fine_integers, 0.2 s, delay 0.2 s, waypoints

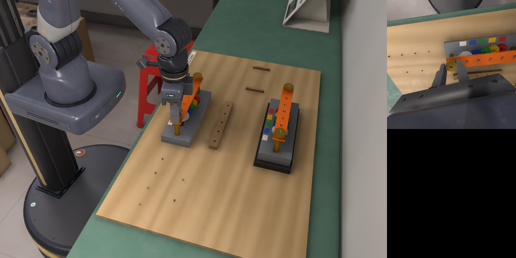R 460 -43 913, 1 1 -100, -29 96 0, 26. Base. Camera 773 -647 1521, -29 66 -70, 92 40 0
46020,-4291,91340,-4516,30985,61,2649,0,0,0

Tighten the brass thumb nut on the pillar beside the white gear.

46073,-4272,91299,-11631,29092,96,3449,-2,-1,0
